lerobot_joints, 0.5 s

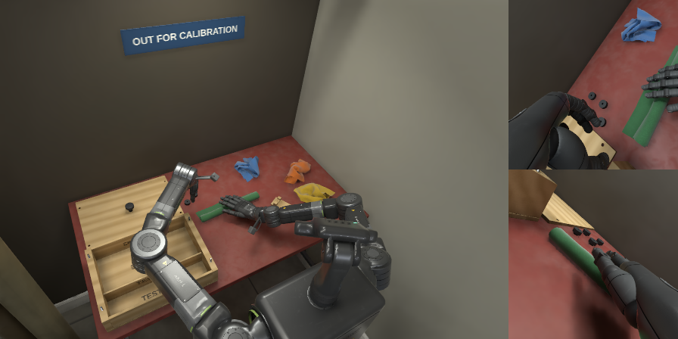R joints 69 37 -98 90 5 -31 83, 584 -90 839, 34 19 -92, 85 36 38, 30, tips 56 103 75, 27 144 97, 4 154 102, -17 145 97, -40 123 85. L joints 97 21 -96 64 85 -59 21, 640 79 1022, -8 4 -100, -90 42 8, 36, tips 15 -21 124, 24 -73 125, 6 -72 125, -10 -40 66, -21 -39 60. Torso joints 321. Base. Camera -194 369 2026, 60 -40 -69, -49 -87 9
{"right_j1.pos": 68.8, "right_j2.pos": 36.9, "right_j3.pos": -98.1, "right_j4.pos": 89.8, "right_j5.pos": 5.4, "right_j6.pos": -31.0, "right_j7.pos": 82.8, "right_grip.pos": 32, "right_thumb_x.pos": 55.7, "right_thumb_y.pos": 103.3, "right_thumb_z.pos": 75.1, "right_index_x.pos": 26.7, "right_index_y.pos": 143.9, "right_index_z.pos": 96.5, "right_middle_x.pos": 4.4, "right_middle_y.pos": 153.6, "right_middle_z.pos": 102.0, "right_ring_x.pos": -17.4, "right_ring_y.pos": 144.8, "right_ring_z.pos": 97.0, "right_little_x.pos": -39.9, "right_little_y.pos": 122.8, "right_little_z.pos": 85.3, "left_j1.pos": 96.8, "left_j2.pos": 20.8, "left_j3.pos": -95.5, "left_j4.pos": 63.8, "left_j5.pos": 85.3, "left_j6.pos": -58.5, "left_j7.pos": 20.8, "left_grip.pos": 37, "left_thumb_x.pos": 15.1, "left_thumb_y.pos": -21.4, "left_thumb_z.pos": 124.4, "left_index_x.pos": 23.6, "left_index_y.pos": -72.5, "left_index_z.pos": 125.1, "left_middle_x.pos": 6.1, "left_middle_y.pos": -72.0, "left_middle_z.pos": 125.5, "left_ring_x.pos": -9.5, "left_ring_y.pos": -40.1, "left_ring_z.pos": 66.1, "left_little_x.pos": -21.4, "left_little_y.pos": -39.2, "left_little_z.pos": 59.6, "t1.pos": 321.0, "forward.pos": 0.0, "left.pos": 0.0, "turn_left.pos": 0.0}

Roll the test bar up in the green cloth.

{"right_j1.pos": 66.9, "right_j2.pos": 39.1, "right_j3.pos": -97.0, "right_j4.pos": 95.2, "right_j5.pos": 3.3, "right_j6.pos": -34.3, "right_j7.pos": 83.2, "right_grip.pos": 32, "right_thumb_x.pos": 55.5, "right_thumb_y.pos": 103.5, "right_thumb_z.pos": 74.5, "right_index_x.pos": 26.4, "right_index_y.pos": 143.4, "right_index_z.pos": 96.3, "right_middle_x.pos": 4.5, "right_middle_y.pos": 153.4, "right_middle_z.pos": 102.2, "right_ring_x.pos": -17.4, "right_ring_y.pos": 144.4, "right_ring_z.pos": 97.4, "right_little_x.pos": -39.9, "right_little_y.pos": 122.3, "right_little_z.pos": 84.9, "left_j1.pos": 96.7, "left_j2.pos": 20.8, "left_j3.pos": -95.5, "left_j4.pos": 63.7, "left_j5.pos": 85.3, "left_j6.pos": -58.5, "left_j7.pos": 20.7, "left_grip.pos": 37, "left_thumb_x.pos": 15.1, "left_thumb_y.pos": -22.1, "left_thumb_z.pos": 124.3, "left_index_x.pos": 23.6, "left_index_y.pos": -72.5, "left_index_z.pos": 125.0, "left_middle_x.pos": 6.2, "left_middle_y.pos": -71.9, "left_middle_z.pos": 125.5, "left_ring_x.pos": -9.6, "left_ring_y.pos": -39.9, "left_ring_z.pos": 65.4, "left_little_x.pos": -21.2, "left_little_y.pos": -39.2, "left_little_z.pos": 59.7, "t1.pos": 321.0, "forward.pos": 0.0, "left.pos": 0.0, "turn_left.pos": 0.0}
